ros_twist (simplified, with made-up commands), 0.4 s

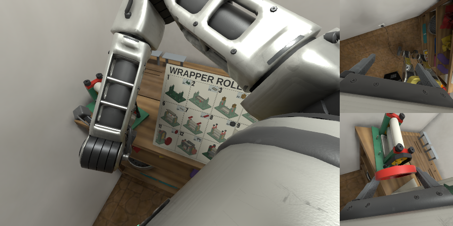R 397 -114 966, 67 -40 -63, 15 -75 64, 99. L 263 308 1148, 0 0 -100, 0 -100 0, 110. Base. Head -40 51. Camera 98 -49 1343, 48 -40 -78, -64 -77 0

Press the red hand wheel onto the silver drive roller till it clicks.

right_twist: {linear: {x: 0.019, y: -0.071, z: -0.088}, angular: {x: 0.00, y: 0.00, z: 0.00}}
right_gripper: {position: 0.089}
left_twist: {linear: {x: 0.000, y: 0.000, z: 0.000}, angular: {x: 0.00, y: 0.00, z: 0.00}}
left_gripper: {position: 0.110}
cmd_vel: {linear: {x: 0.000, y: 0.000}, angular: {z: 0.000}}
head: {pan: 0.00, tilt: 0.00}
